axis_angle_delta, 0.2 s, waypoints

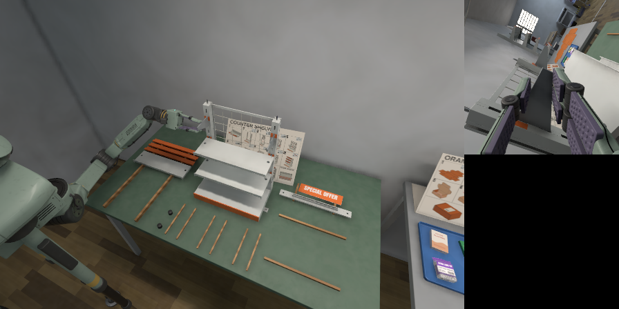R 750 -290 1146, 0 -100 0, -45 0 -89, 27. Base. Camera 58 -803 1796, 64 31 -70, 42 -91 -2

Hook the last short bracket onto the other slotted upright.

position: 0.1 0.0 -0.7; rotation: 0.17 0.25 0.95 0.3; gripper: 1.6
base: 0.0 0.0 0.0
